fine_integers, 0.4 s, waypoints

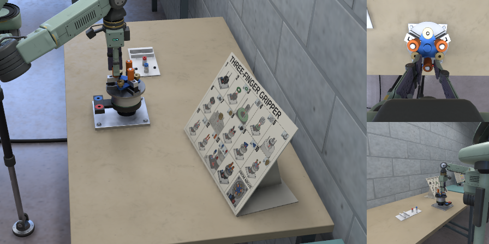R 608 -70 184, 0 0 -100, 26 -97 0, 27. Base. Camera 923 -1683 1139, -5 81 -58, 100 8 3
60759,-6962,18391,31102,4139,0,2732,0,0,0

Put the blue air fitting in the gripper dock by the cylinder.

60876,-6625,23467,31099,4209,12,2729,-13,4,3
